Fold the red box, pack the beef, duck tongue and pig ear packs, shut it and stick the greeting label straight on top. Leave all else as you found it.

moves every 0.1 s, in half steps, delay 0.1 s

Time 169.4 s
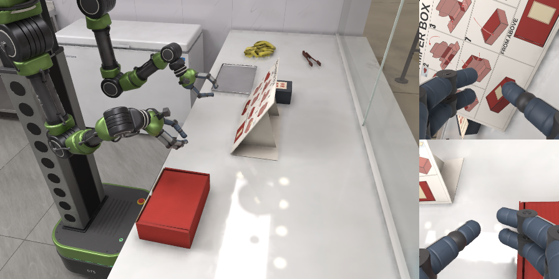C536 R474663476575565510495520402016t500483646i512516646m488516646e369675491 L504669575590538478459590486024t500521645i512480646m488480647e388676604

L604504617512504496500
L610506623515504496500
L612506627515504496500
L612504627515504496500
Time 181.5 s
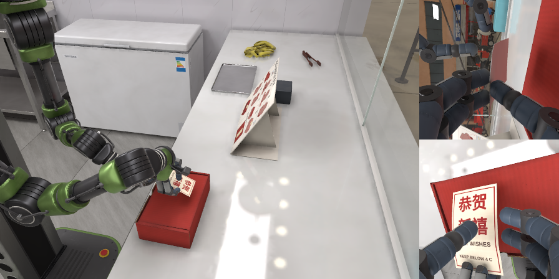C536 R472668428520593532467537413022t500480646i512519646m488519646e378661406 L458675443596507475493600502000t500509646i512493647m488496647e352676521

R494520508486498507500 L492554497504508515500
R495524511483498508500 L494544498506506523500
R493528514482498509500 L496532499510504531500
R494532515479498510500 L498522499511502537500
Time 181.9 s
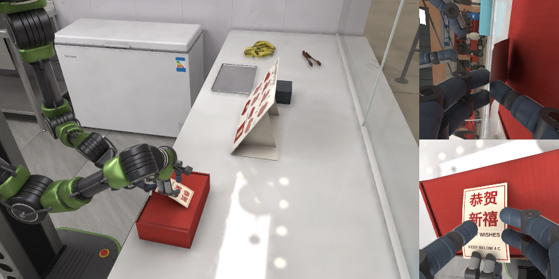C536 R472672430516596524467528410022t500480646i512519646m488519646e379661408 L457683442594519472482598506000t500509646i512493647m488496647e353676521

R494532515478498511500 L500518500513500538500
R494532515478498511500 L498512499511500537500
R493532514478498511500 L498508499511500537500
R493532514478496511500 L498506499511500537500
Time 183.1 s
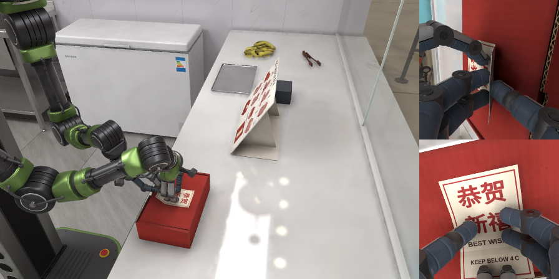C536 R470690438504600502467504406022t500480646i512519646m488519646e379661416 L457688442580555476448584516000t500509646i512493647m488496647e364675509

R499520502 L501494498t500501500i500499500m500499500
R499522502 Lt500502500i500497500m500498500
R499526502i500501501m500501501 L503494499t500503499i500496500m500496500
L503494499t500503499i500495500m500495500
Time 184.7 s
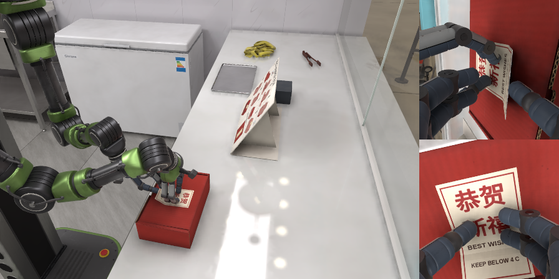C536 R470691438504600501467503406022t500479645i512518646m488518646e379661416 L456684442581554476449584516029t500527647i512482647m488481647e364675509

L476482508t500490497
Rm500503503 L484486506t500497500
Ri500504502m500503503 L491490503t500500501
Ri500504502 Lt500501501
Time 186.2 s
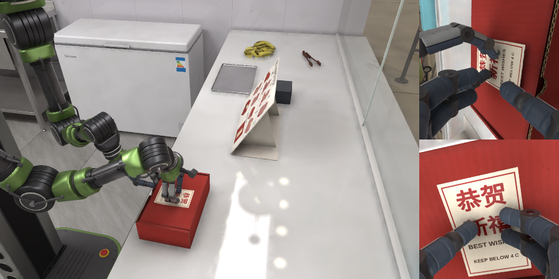C536 R470691439504600501467503406021t500480645i512519647m488519647e380660416 L452681444580554476448584516020t500519645i512482647m488481647e363675510

hold
Rm500504503
Ri500505502
Rt500499500
R496514499i500505503 L492500512499500497500
R497498501 L480496525498500492500t500503500i500497500m500498500
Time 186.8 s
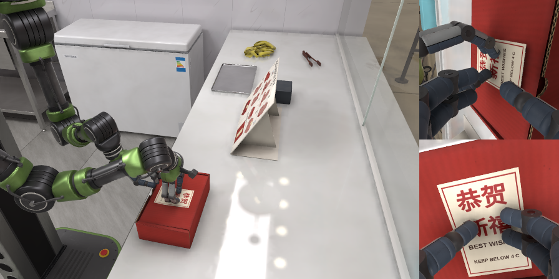C536 R470691439504600502467503406022t500480645i512519646m488519646e380660416 L452681444580554476448584516020t500519645i512482647m488481647e363675510

R507484497m500504504 L475492548493498488500t500511500i500489500m500489500
R521474495503498499500m500504503 L476486568488494489500t500519500i500481500m500481500
R536476490 L488480586481490492500t500517500
R542488488i500498499m500499499 L500476599475486495500
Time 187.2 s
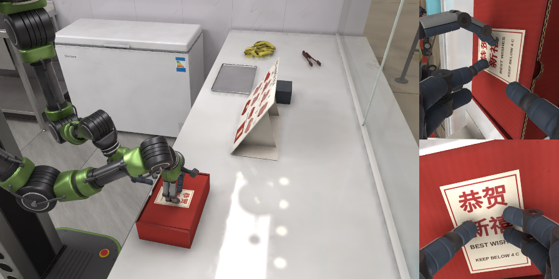C536 R472689438504600502468503405027t500479645i512523649m488523649e382659416 L450680451583549475452587512045t500532645i512469647m488469647e355676518

R536508490501498498500i500496498m500497497 L512474607471482497500
R521524495i500496498m500497497 L519474612468480500500i500498500
R508524498 L520474613468480500500
L519474612468480500500
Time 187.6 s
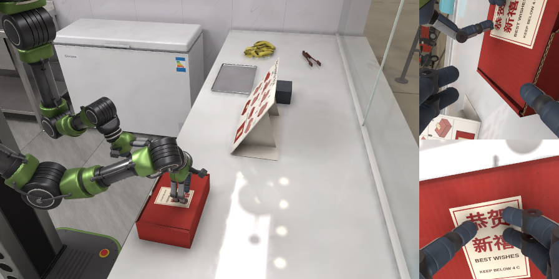C536 R478690437504600503469504405023t500479645i512520647m488520647e386656415 L451676468586545475453588494059t500539645i512463647m488463647e346676524

R498496499 L519472612467480499500
R497480501 L521472611467480499500
R477472506 L521472611467480499500
R448474513 L521474608468482500500
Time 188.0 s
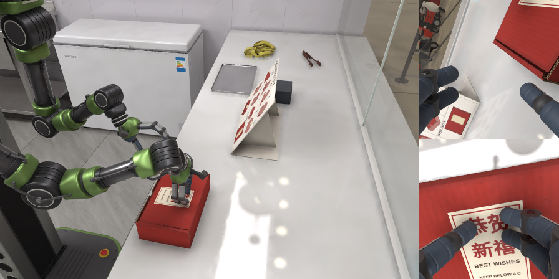C536 R478689437504600503469504405023t500479645i512519647m488519646e386656415 L455672486588540476454585473059t500539645i512462647m488463647e340675523

R419484520 L513478584477486499500
R405492523 L507486551486490500500
R414504519
R435514514 L500498507
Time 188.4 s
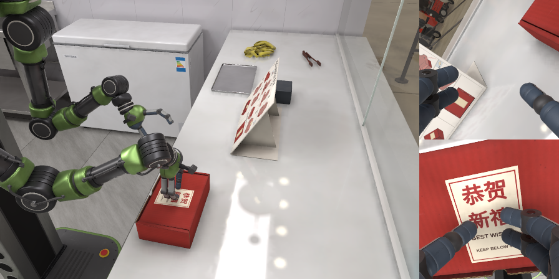C536 R466687440505600503469504405023t500479645i512519647m488519646e376663416 L457668498590538478457580460059t500539645i512462647m488463647e339675520

R460524509
R479530505
R492526502
R496516499
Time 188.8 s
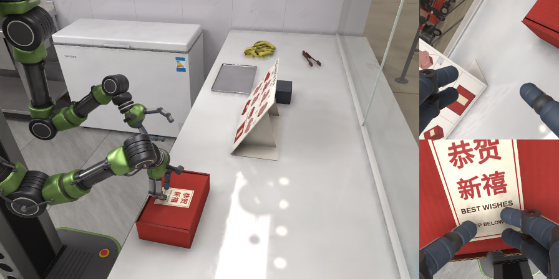C536 R460690441505600503469504405023t500479645i512519647m488519646e371666416 L457668499590538478457580459059t500539645i512462647m488463647e339675520

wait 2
Rm500500501
hold
Rm500501501
hold
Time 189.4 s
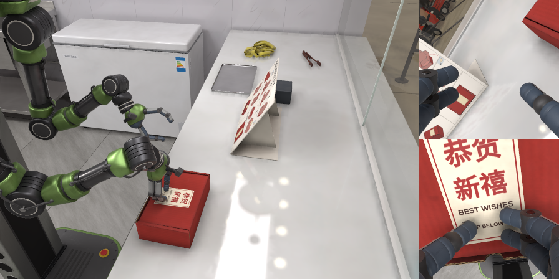C536 R460691441505600503469504405022t500479645i512519646m488518646e371666416 L457669499590538479457580459059t500539645i512462647m488463647e339675520

Ri500501501m500501501
hold
hold
Ri500501501m500502501 L496498499
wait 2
Rm500502502
hold
Ri500502501
hold
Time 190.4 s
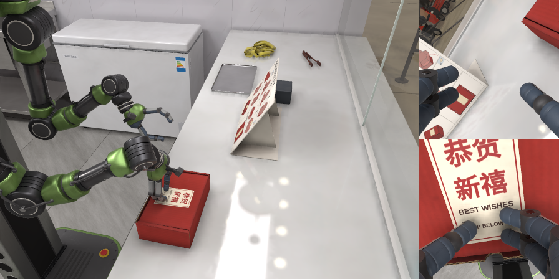C536 R460691441504600503469504405022t500479645i512519647m488518647e371665416 L457668499590538479457580459059t500539645i512462647m488463647e339675520

R497502501
R497490501m500503501
R495472497t500494500i500509501m500510501
R488442489t500485500i500516500m500521500
R479420471499500497500t500482500i500517499
R465416445500500490500t500487500m500511499
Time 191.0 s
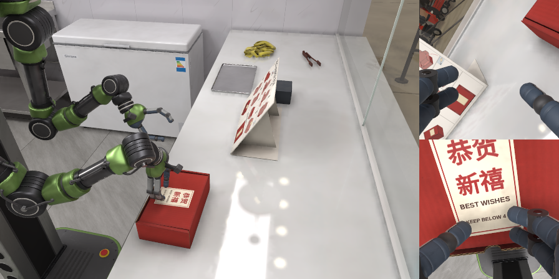C536 R458684440505600503469504405049t500467646i512532647m488534648e372665416 L457668499590538479457580459059t500539645i512462647m488463647e338675520

R456422415499498480500
R450436391501498470500
R449448376501496462500
R449454369502498458500
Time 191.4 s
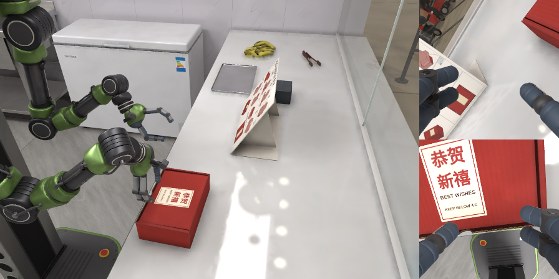C536 R452673425519598504471509405060t500461645i512538646m488538647e365668410 L457668499590538478457580459059t500539645i512462647m488463647e338675520

R448458366500498457500
R448458366499498456500
R452462375499496458500
R460468395500496464500
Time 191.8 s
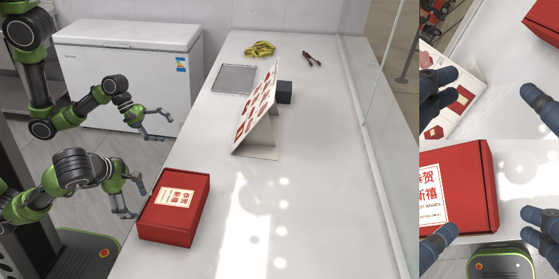C536 R445666404542591505475517405060t500461645i512538646m488538647e353672404 L457668499590538478457580459059t500539645i512462647m488463647e339675520

R470476424499498473500
R481484456
hold
hold
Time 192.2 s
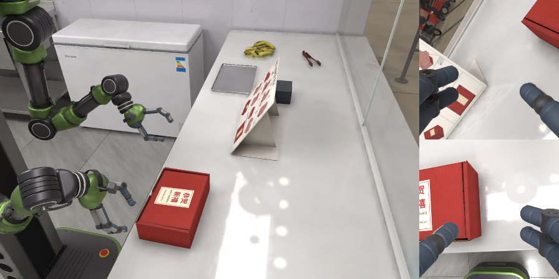C536 R442663394552585506479520404060t500461645i512538646m488538647e349673403 L457668498590538479457580459059t500539645i512462647m488463647e339675520

hold
hold
hold
hold
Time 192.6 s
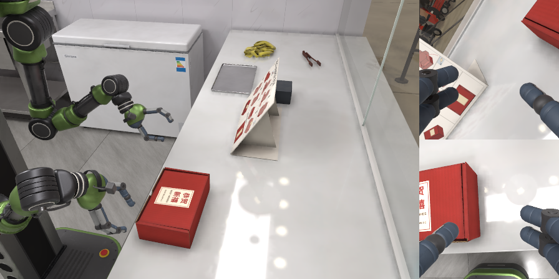C536 R442663394552585505478519404060t500461645i512538646m488538647e348673403 L457668498590538479457580459059t500539645i512462647m488463647e339675520

hold
hold
hold
hold
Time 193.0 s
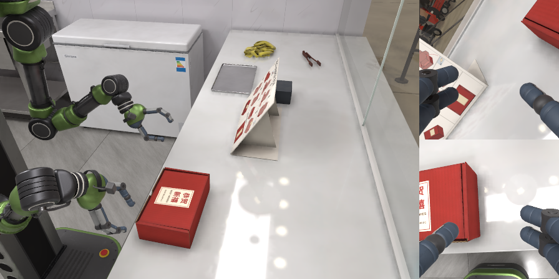C536 R442663394552585505478519404060t500461645i512538646m488538647e349673403 L457668498590538479457580459059t500539645i512462647m488463647e339675520

done
